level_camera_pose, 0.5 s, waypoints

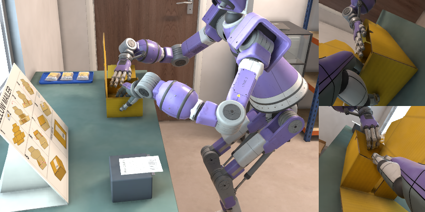R -141 643 1503, 3 94 -34, -22 -32 -92, 28, tips 51 105 75, 26 143 97, 4 153 102, -18 142 100. L -131 613 1257, -54 83 12, 13 23 -96, 13, tips 15 -36 123, 21 -64 124, 4 -65 123, -12 -65 121. Base. Camera 1480, 1 44 90, 100 -2 0
R465661626503594466478468408028t500500500i500500500m500500500r500500500 L467653564446583512513523404013t500500500i500500500m500500500r500500500 B500500500

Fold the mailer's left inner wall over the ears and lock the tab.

R465663626505595468478470407027t498501501i500499500r499500500 L467653566451587500516509402000t502488497i500502500m500504499r500503499
